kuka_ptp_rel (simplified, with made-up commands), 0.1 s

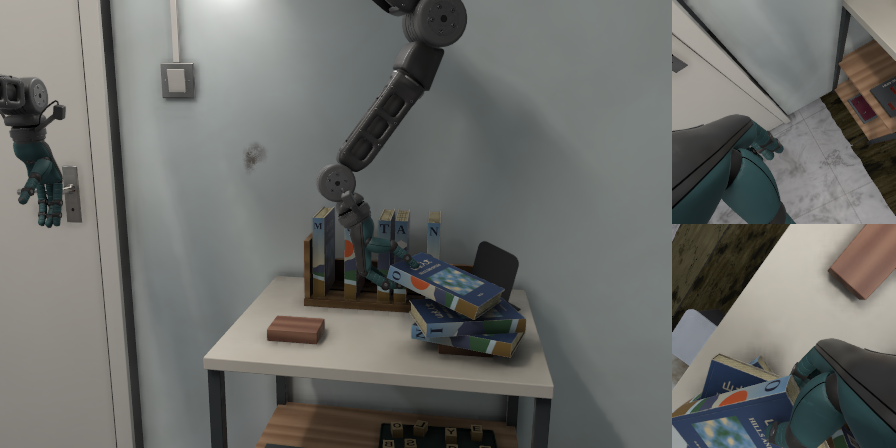R joints 6 61 -98 98 10 -67 14, -20 -456 136, -27 -89 -38, 11 36 -93, 21, tips 16 26 124, 19 63 124, 4 62 124, -12 62 121. L joints -40 18 -6 127 12 -81 1, 171 242 246, -55 11 -83, -80 23 56, 96, tips 15 12 123, 21 -106 124, 4 -106 125, -13 -107 122. Torso joints 717. Base. Camera -1154 -115 507, 96 -17 -23, -18 -98 0

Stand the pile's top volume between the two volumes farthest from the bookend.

R: PTP_REL {A1 -0.01, A2 0.87, A3 0.03, A4 1.09, A5 -0.29, A6 0.05, A7 0.11}
R: GRIP(6.3)
